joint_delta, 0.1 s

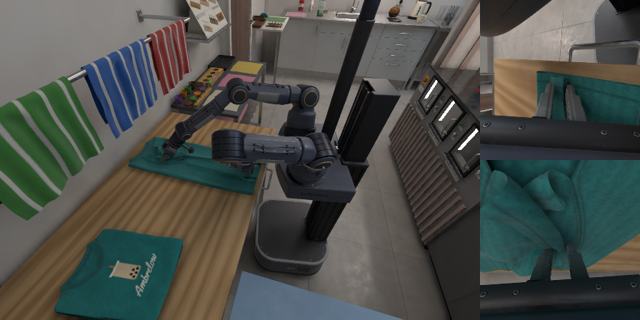R joints -22 86 -19 44 -25 22 35, 759 4 848, 61 5 -79, -8 100 0, 22. L joints 16 64 22 120 -2 22 -12, 270 -7 846, -37 -62 -69, 13 70 -70, 16. Torso joints 579. Base. Camera 273 809 1650, 7 -72 -69, -99 -10 0

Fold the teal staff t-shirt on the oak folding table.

R498507500490501506502500 L436474466506507492544500 B500500500
